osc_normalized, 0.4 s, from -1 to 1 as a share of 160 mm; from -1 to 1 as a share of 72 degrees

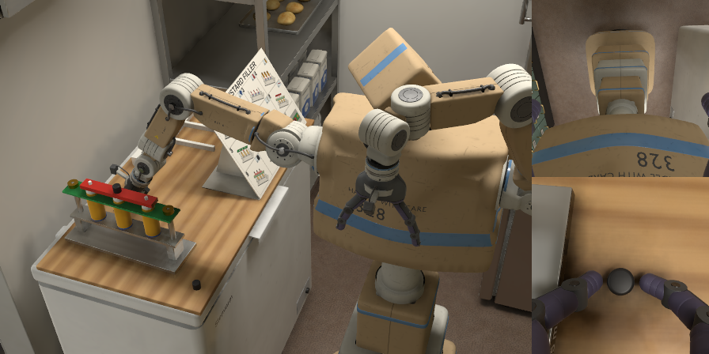R -11 -830 33, -1 -55 -84, -100 2 0, 29, tips 0 -23 146, 0 23 146. L 284 -10 434, 0 0 -100, 0 -100 0, 126, tips 0 75 146, 0 -74 147. Base. Camera 1286 194 1390, -72 -31 -63, -36 93 -5

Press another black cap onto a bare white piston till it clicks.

[0.000, 0.000, 0.000, 0.000, 0.000, 0.000, 0.72, 0.000, 0.037, 0.000, 0.000, -0.021, 0.000, 0.000, 0.000, 0.000, 0.000, 0.000, 0.000, -1.00, 0.000, 0.000, 0.000, 0.000, 0.000, 0.000, 0.000, 0.000, 0.000]
